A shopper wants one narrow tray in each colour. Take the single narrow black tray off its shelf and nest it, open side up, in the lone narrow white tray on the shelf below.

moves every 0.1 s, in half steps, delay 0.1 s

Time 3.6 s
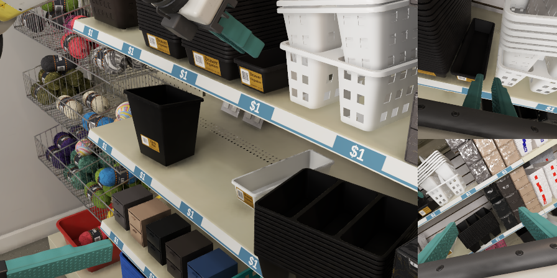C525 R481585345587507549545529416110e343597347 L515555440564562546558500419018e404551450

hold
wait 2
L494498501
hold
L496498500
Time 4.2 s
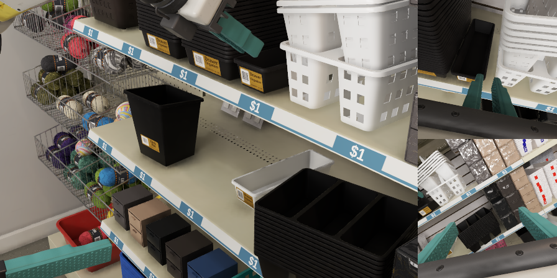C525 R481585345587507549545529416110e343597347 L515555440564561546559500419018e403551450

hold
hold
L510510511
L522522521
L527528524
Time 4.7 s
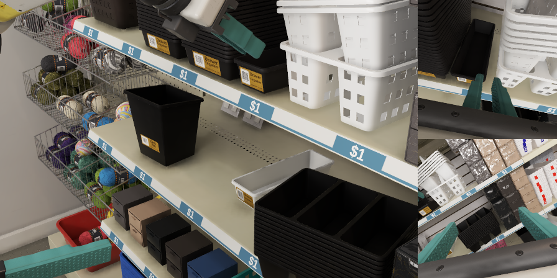C525 R481585345587507549545529416110e343597347 L516556442564561546559500419018e403551450

L526524523
L524522522
L522522521
L522520518
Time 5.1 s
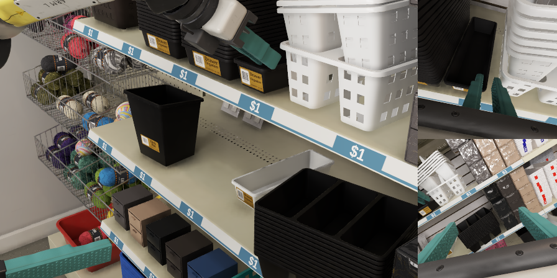C525 R481585345587507549545529416110e343597347 L523562447564562546559500419018e406552452

L518518516503502502482
L511510509514500508500
L503502502523500516500
L499498497516500512500
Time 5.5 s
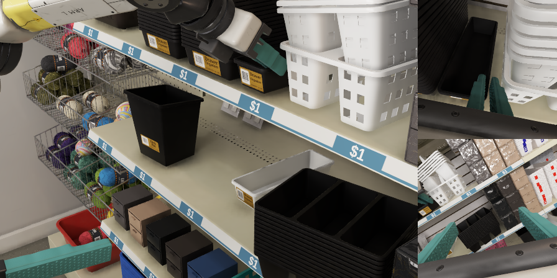C525 R481585345587507549545529416110e343597347 L527565450561561550558508419005e410553453

L496498495
L485490490
L477482484
L482486487
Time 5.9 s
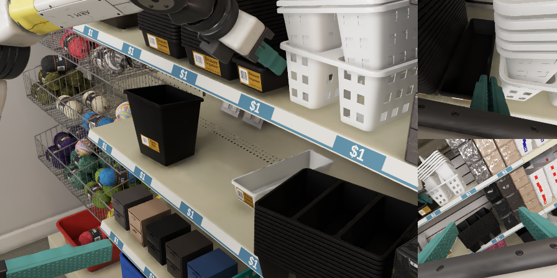C525 R481585345587507549545529416110e343597347 L525564448559561553558514420004e413554451

hold
hold
L469496478
L438496456
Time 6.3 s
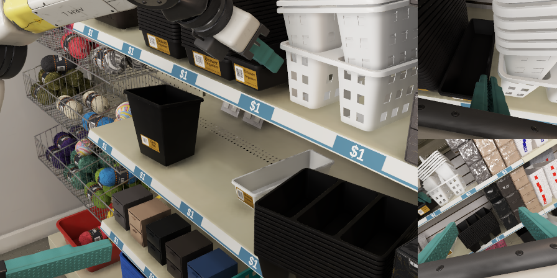C525 R481585345587507549545529416110e343597347 L524563447559561553558514420004e412554450

L417494441
L411496438
L410498437
L408498436
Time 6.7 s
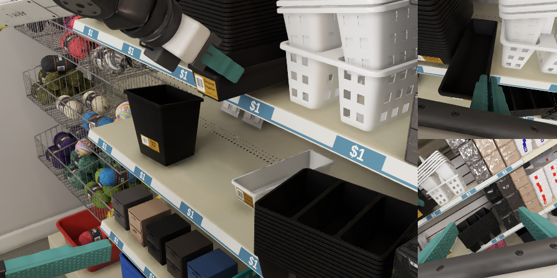C525 R481585345587507549545529416110e343597347 L506563434559561553558514419004e401550448

L409498434
L412498433502500501500
L414498430504502498500
L421500427503504495500
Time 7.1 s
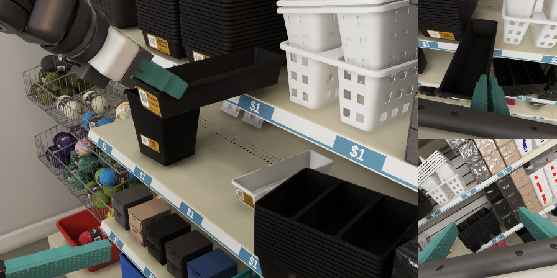C525 R481585345587507549545529416110e343597347 L487562419560560553557515419004e390548444

L430514423504506493500
L440534430503508495500
L456564461497504501500
L472592499490498508500
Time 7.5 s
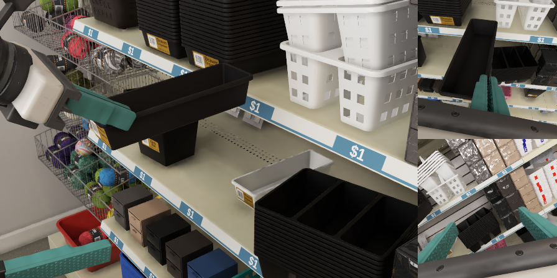C525 R481585344587507549545529416110e343597347 L472568403565556552554514417004e384547442

L490604531488496511500
L502600546490494513500
L516590557
L532578567501500503500
